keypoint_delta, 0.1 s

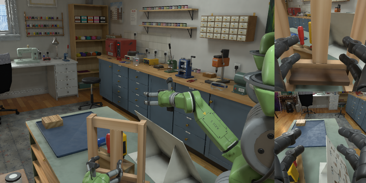R 81 339 1099, -52 18 84, 85 0 52, 64, tips 18 -40 146, 18 40 146, -18 40 147, -18 -40 147. L -103 542 849, 27 -4 96, 96 1 -27, 76, tips 19 46 146, 18 -46 146, -18 -46 146, -18 46 147. Base. Camera 747, 0 28 96, 100 -2 0

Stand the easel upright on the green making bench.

R500500500496500498504500502t500500500i500500500m500500500r500500500 L491501470496499501505500500t500500500i500500500m500500500r500501499 B500500500
